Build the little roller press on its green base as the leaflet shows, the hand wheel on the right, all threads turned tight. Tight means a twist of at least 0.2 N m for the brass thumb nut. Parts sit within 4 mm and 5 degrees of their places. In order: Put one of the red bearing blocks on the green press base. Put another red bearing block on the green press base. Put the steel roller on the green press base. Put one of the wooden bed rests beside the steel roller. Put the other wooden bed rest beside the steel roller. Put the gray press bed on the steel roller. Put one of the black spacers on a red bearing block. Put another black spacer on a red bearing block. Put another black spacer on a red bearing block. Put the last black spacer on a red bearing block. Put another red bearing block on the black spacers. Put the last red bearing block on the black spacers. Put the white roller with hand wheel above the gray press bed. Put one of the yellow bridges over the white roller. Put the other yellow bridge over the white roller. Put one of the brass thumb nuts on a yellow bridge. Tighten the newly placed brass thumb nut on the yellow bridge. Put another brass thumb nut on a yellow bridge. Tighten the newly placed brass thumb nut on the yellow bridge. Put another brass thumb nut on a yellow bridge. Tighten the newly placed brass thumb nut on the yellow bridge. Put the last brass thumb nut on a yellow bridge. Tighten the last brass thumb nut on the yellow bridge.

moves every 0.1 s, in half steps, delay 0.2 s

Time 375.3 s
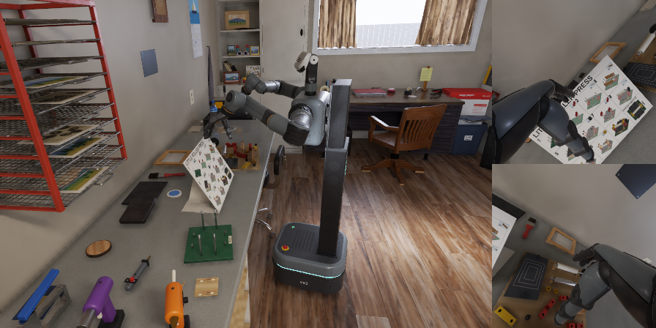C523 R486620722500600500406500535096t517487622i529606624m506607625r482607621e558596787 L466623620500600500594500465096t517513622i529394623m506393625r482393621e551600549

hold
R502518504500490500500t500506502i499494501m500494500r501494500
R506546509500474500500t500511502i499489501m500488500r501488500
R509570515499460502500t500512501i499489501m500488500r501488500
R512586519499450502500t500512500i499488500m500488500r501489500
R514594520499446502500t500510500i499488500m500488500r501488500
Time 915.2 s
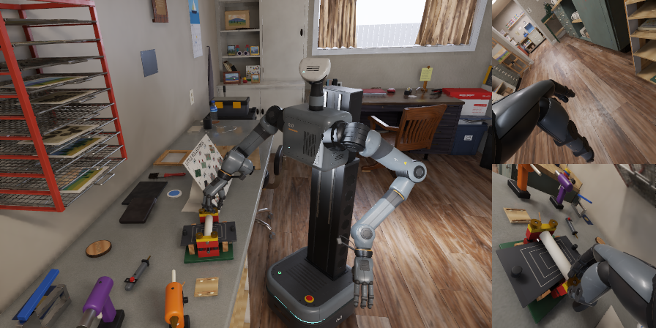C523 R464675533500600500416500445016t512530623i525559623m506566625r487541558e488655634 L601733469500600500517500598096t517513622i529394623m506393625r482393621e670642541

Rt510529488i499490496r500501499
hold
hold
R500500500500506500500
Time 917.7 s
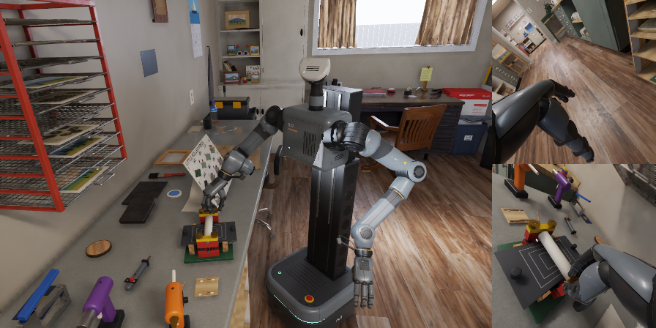C523 R464675533501600500412500452020t522530622i525563623m506570625r486543556e489656631 L601733469500600500517500598096t517513622i529394623m506393625r482393621e670642541

R500452500t497494500i501506500m500502500r500499505
R506430506r500499505
R514418516t499499500i500498500r500499504 L502500501
R523420531
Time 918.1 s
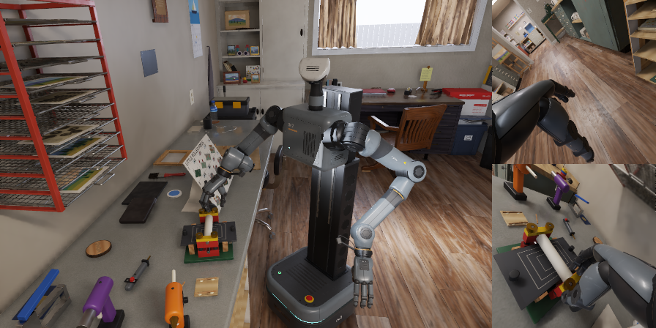C523 R464668534501600500412500453046t518517623i527580624m506579625r487541563e487654629 L601733469500600500517500598096t517513622i529394623m506393625r482393621e670643541

R534428544e490488505
R534438544
R527450540 L498500499
R518472525 L498500499
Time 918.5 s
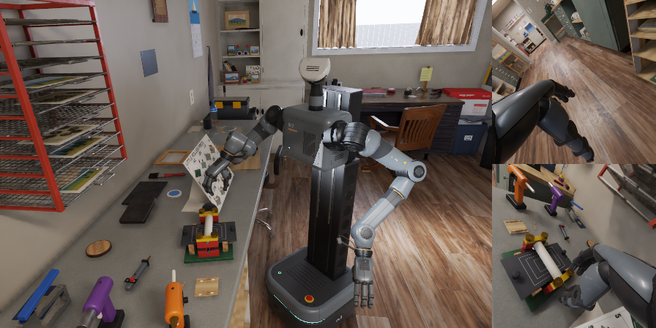C523 R471650542500600499412500452046t517516623i526578624m506578625r487541566e485652629 L601733470500600500517500598096t517513622i529394623m506393625r482393621e670642541

R506490509
hold
hold
hold
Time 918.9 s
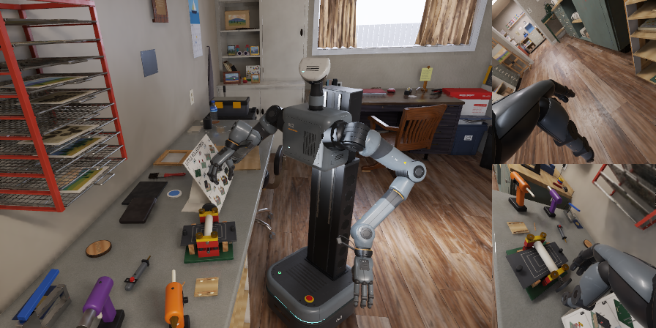C523 R473646545500600499412500452046t517516623i526578624m506578625r487541566e485652629 L601733469500600500517500598096t517513622i529394623m506393625r482393621e670642541

hold
R501500498
hold
hold
hold
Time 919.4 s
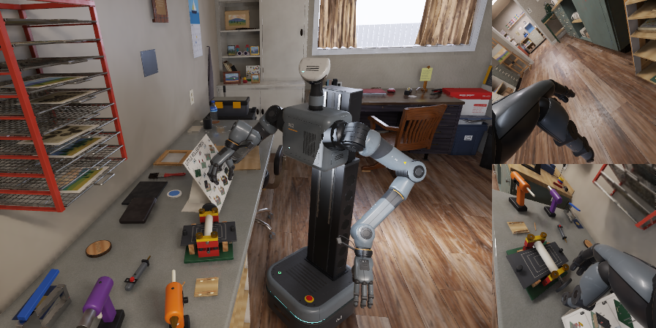C523 R473646545501600500412500452046t517516623i526578624m506578625r487541566e484652629 L601733469500600500517500598096t517513622i529394623m506393625r482393621e670642541

hold
hold
hold
hold
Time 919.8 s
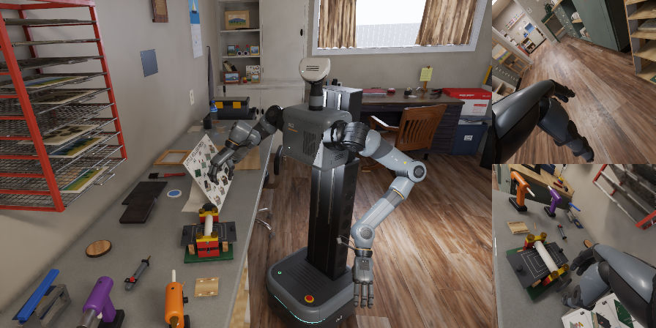C523 R473646545501600500412500452046t517516623i526578624m506578625r487541566e484652629 L601733469500600500517500598096t517513622i529394623m506393625r482393621e670642541

hold
hold
hold
hold
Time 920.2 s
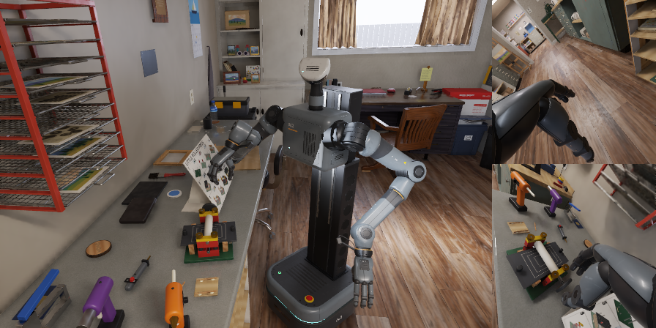C523 R473646545501600500412500452046t517516623i526578624m506578625r487541566e484652629 L601733469500600500517500598096t517513622i529394623m506393625r482393621e670642541

done
